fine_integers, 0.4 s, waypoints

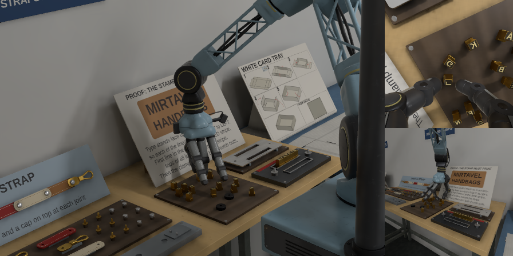R 685 -61 39, -5 2 -100, -93 37 5, 21, tips 0 -23 175, 30 122 159, 0 21 178, -30 125 157. Base. Camera -606 1072 809, 71 -61 -35, -67 -74 -6
68468,-6118,3908,17481,-25766,-640,2053,0,-2319,17546,3035,12209,15933,0,2064,17790,-3034,12471,15685,0,0,0

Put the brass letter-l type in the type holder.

68458,-6100,2905,17478,-25768,-637,2052,0,-2264,17537,3034,12602,15541,0,2034,17784,-3034,12433,15769,-7,0,-1
